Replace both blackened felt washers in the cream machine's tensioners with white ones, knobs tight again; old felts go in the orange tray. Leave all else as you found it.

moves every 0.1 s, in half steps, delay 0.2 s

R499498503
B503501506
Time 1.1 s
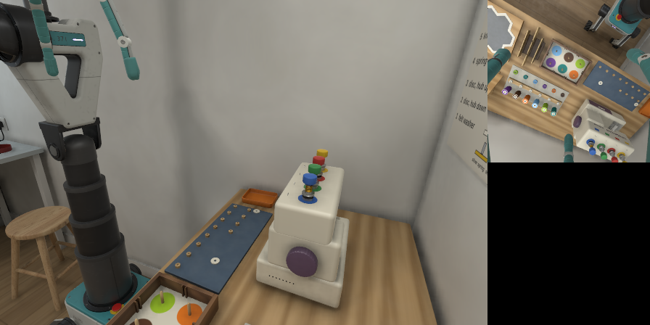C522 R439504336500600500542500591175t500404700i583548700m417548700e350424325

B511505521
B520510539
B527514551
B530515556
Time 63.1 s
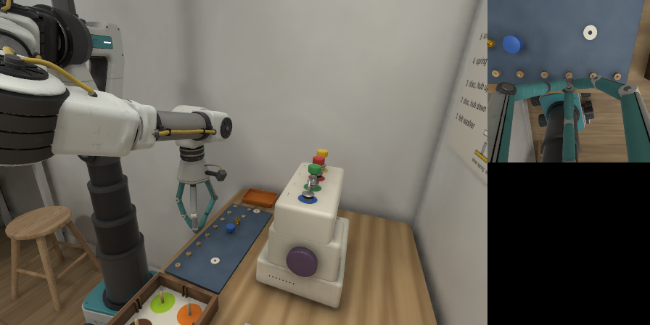C522 R467609401500600500419500441012t500489699i511508699m488507700e435513321

R499542503t500515495
R499524503t500509497i487491494m514492494
Rt500499499i497497498m504498498
Rt500493501i505501500m496502500
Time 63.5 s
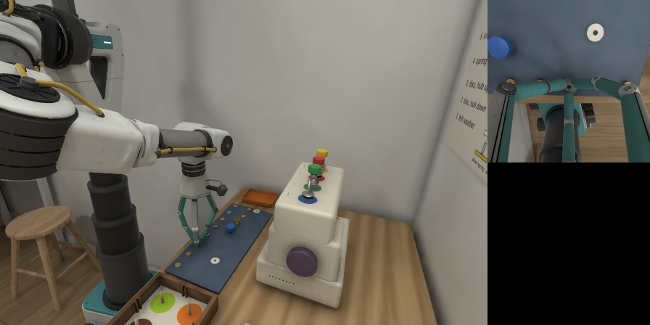C522 R467617401500600500419500441012t500489699i511508699m488507700e434518323

Rt500492501i506503500m495503500
Rt500493501m494503500
Rt500498500m497501500
hold
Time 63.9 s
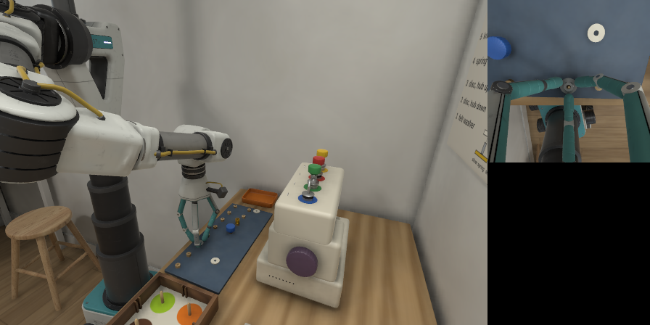C522 R467619401500600500419500441023t500482700i515509699m485509699e434519323

Rm501500500
Ri499500500
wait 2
R499470503
R500444500
R506420498e498456484
R512414493
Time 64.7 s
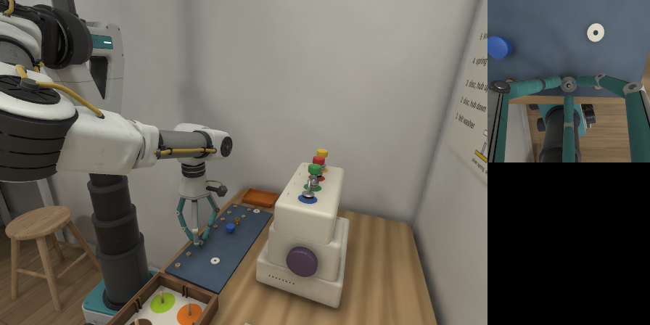C522 R467617401500600501419500441025t500481699i516510699m484510699e434518323

R535406485
R555402476
R571398468
R576398464
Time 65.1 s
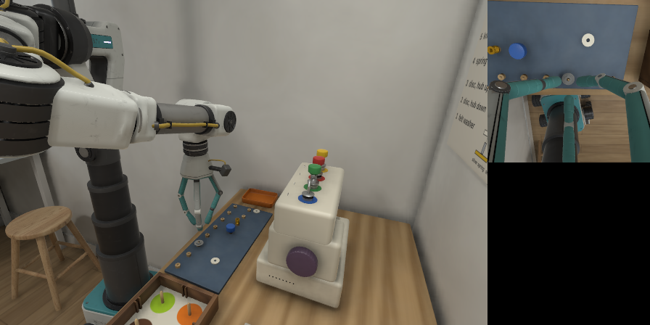C522 R470604399500600500419500441025t500481699i516510699m484510699e435511320

R578398463
R576398464
R576398464
R576398464
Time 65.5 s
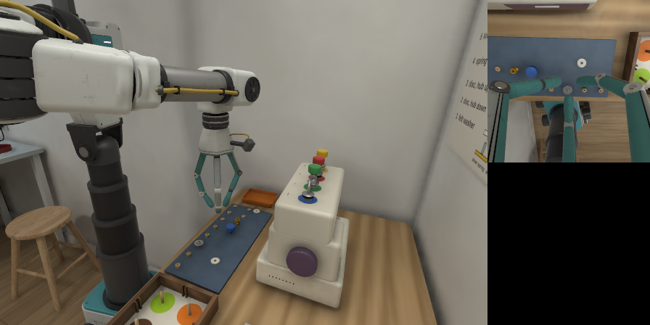C522 R485583392500600501419500441025t500481699i516510699m484510699e435502319

R576398464e516452509
R576398464e519450512
R581400464
R584408463
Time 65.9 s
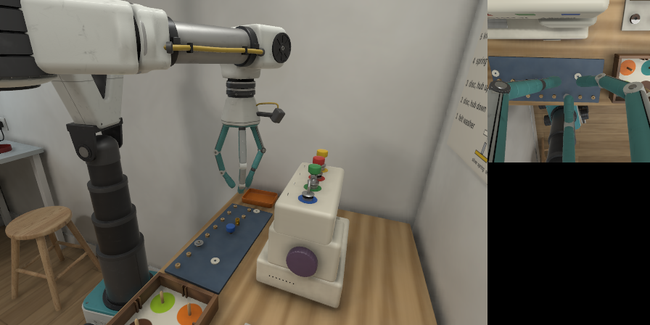C522 R498566385500600501419500441025t500481699i516510699m484510699e438494320

R593422457
R601440455
R605466455
R601486457
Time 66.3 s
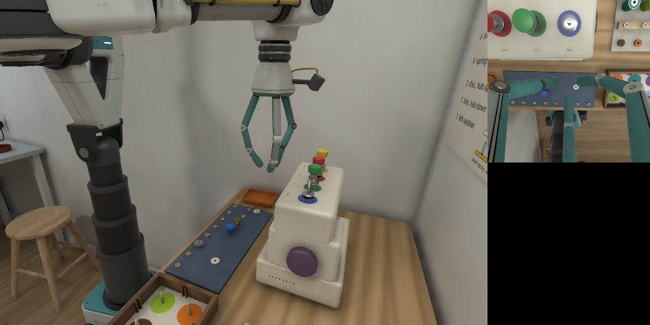C522 R514550377499600501419500441025t500481699i516510699m484510699e443486324

R574514469
R544534482
R517554494
R504560501
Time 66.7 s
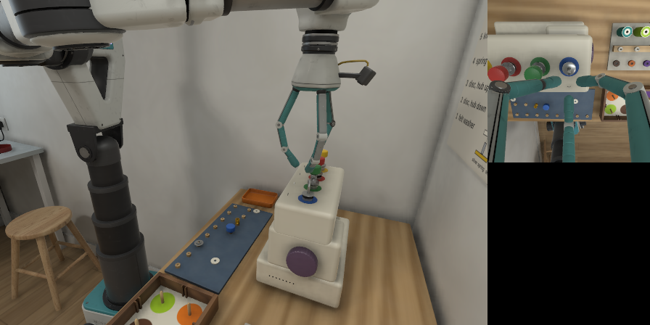C522 R531549370499600501419500441025t500481699i516510699m484510699e450484331

R499558503
R499546503
R499526503
hold
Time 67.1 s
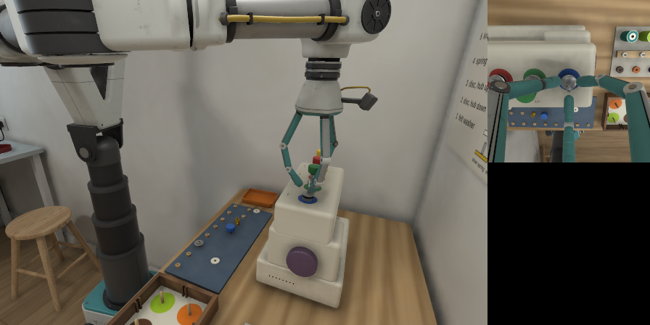C522 R532560369500600500419500441025t500481699i516510699m484510699e451489332

R497500503
Rt500503500i499499500m502499500
Rt500508500i494496500m506496500
Rt500502500i498498500m502499500
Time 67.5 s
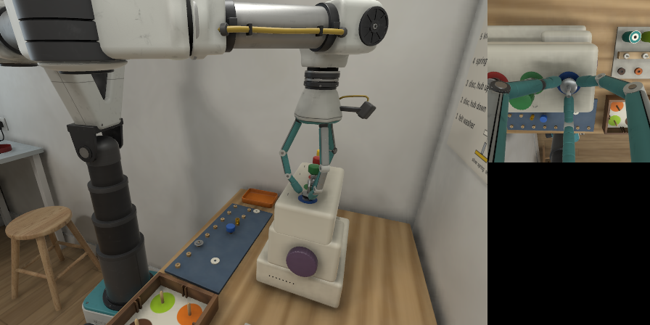C522 R532562369500600500419500441025t500481699i516510699m484510699e451491332

Rt500505498i492495497m508495497
hold
Rt500507498i492495497m508495497
Rt500506499i492496498m508496498
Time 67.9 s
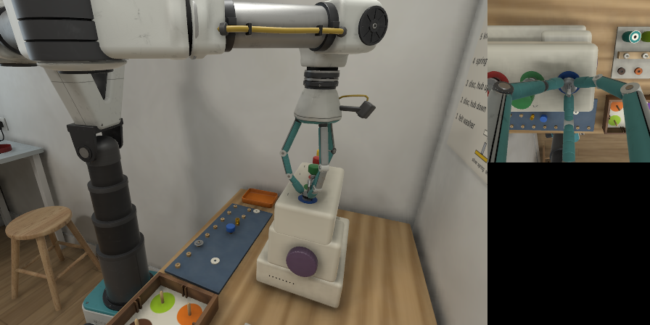C522 R532562370500600500419500441017t500485699i513508699m487508699e451491332

Rt500507498i491495497m509495497
Rt500508497i489494496m511494496
Ri488493495m512493495
R499498503t500510497i487492495m514492495
R499484503t500511496i485491494m515491494
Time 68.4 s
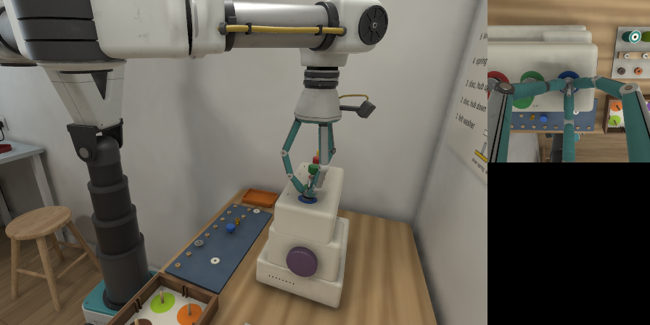C522 R532562370500600500419500441013t500488698i511507698m489507698e451491332

R499466503t500512496i484490494m516490494
R499446503i483490493m517490493
R497436503
R489438506
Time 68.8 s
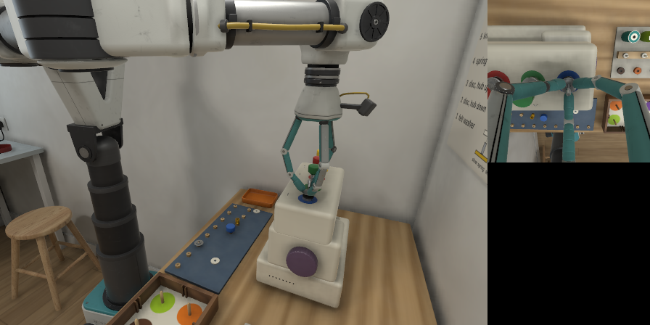C522 R532560369500600500419500441012t500488698i511507698m489507699e451490332

R477444513
R448462526
R418480537
R392508544e453504453
